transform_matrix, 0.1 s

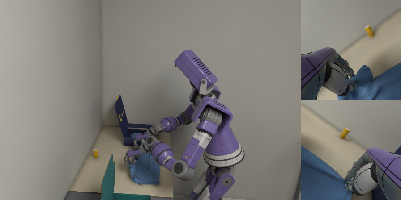R 474 -159 48, 19 0 -98, 98 0 19, 0, tips 16 41 123, 21 54 126, 4 52 125, -12 48 122. L 488 88 75, 19 -1 -98, -98 -1 -19, 0, tips 16 -41 122, 22 -56 125, 4 -56 124, -13 -52 122. Base. Camera 263 1524 1008, 7 -94 -32, -99 -9 4
right matrix: -0.004 0.983 0.186 0.474 1.000 0.005 -0.002 -0.159 -0.002 0.186 -0.983 0.048; gripper: 0.000; thumb: 0.016 0.041 0.123; index: 0.021 0.054 0.126; middle: 0.004 0.052 0.125; ring: -0.012 0.048 0.122
left matrix: 0.004 -0.982 0.188 0.488 -1.000 -0.006 -0.007 0.088 0.008 -0.188 -0.982 0.075; gripper: 0.000; thumb: 0.016 -0.041 0.122; index: 0.022 -0.056 0.125; middle: 0.004 -0.056 0.124; ring: -0.013 -0.052 0.122
base: 0.000 0.000 0.000

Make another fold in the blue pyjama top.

right matrix: -0.004 0.974 0.225 0.465 1.000 0.005 -0.003 -0.159 -0.004 0.225 -0.974 0.051; thumb: 0.017 0.051 0.119; index: 0.020 0.046 0.122; middle: 0.004 0.050 0.124
left matrix: 0.005 -0.974 0.226 0.472 -1.000 -0.005 0.001 0.089 0.000 -0.226 -0.974 0.080; thumb: 0.016 -0.049 0.119; index: 0.021 -0.050 0.123; middle: 0.004 -0.054 0.123; ring: -0.013 -0.053 0.122
